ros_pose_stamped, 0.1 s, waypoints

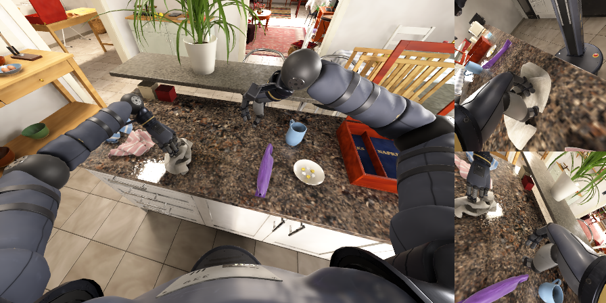R 512 -125 213, -1 0 -100, 90 44 -1, 24, tips 15 27 124, 23 67 125, 6 67 125, -10 40 66, -21 39 59. L 552 206 31, 0 0 -100, 58 82 -1, 30, tips 15 -24 124, 24 -69 125, 7 -69 125, -10 -40 66, -22 -39 59. Base. Head -6 52. Camera 125 -7 546, 62 -6 -78, -10 -100 0
right_pose: {position: {x: 0.5115, y: -0.1247, z: 0.2126}, orientation: {x: -0.530, y: -0.848, z: 0.001, w: 0.004}}
right_gripper: {position: 0.0244}
right_thumb: {thumb_x: 0.0150, thumb_y: 0.0272, thumb_z: 0.1241}
right_index: {index_x: 0.0235, index_y: 0.0667, index_z: 0.1250}
right_middle: {middle_x: 0.0064, middle_y: 0.0666, middle_z: 0.1251}
right_ring: {ring_x: -0.0096, ring_y: 0.0403, ring_z: 0.0661}
right_little: {little_x: -0.0211, little_y: 0.0387, little_z: 0.0593}
left_pose: {position: {x: 0.5518, y: 0.2055, z: 0.0313}, orientation: {x: -0.303, y: -0.953, z: 0.003, w: 0.000}}
left_gripper: {position: 0.0303}
left_thumb: {thumb_x: 0.0146, thumb_y: -0.0238, thumb_z: 0.1244}
left_index: {index_x: 0.0237, index_y: -0.0693, index_z: 0.1255}
left_middle: {middle_x: 0.0066, middle_y: -0.0690, middle_z: 0.1254}
left_ring: {ring_x: -0.0097, ring_y: -0.0399, ring_z: 0.0661}
left_little: {little_x: -0.0217, little_y: -0.0394, little_z: 0.0591}
base: {forward: 0.0000, left: 0.0000, turn_left: 0.000}
head: {pan: -0.099, tilt: 0.902}

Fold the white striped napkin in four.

right_pose: {position: {x: 0.5113, y: -0.1250, z: 0.2128}, orientation: {x: -0.527, y: -0.850, z: 0.001, w: 0.004}}
right_gripper: {position: 0.0247}
right_thumb: {thumb_x: 0.0151, thumb_y: 0.0274, thumb_z: 0.1240}
right_index: {index_x: 0.0238, index_y: 0.0674, index_z: 0.1247}
right_middle: {middle_x: 0.0062, middle_y: 0.0671, middle_z: 0.1250}
right_ring: {ring_x: -0.0097, ring_y: 0.0404, ring_z: 0.0656}
right_little: {little_x: -0.0209, little_y: 0.0386, little_z: 0.0592}
left_pose: {position: {x: 0.5518, y: 0.2051, z: 0.0165}, orientation: {x: -0.303, y: -0.953, z: 0.003, w: 0.000}}
left_gripper: {position: 0.0300}
left_thumb: {thumb_x: 0.0145, thumb_y: -0.0239, thumb_z: 0.1244}
left_index: {index_x: 0.0244, index_y: -0.0695, index_z: 0.1253}
left_middle: {middle_x: 0.0066, middle_y: -0.0689, middle_z: 0.1255}
left_ring: {ring_x: -0.0097, ring_y: -0.0398, ring_z: 0.0661}
left_little: {little_x: -0.0216, little_y: -0.0394, little_z: 0.0592}
head: {pan: -0.093, tilt: 0.902}
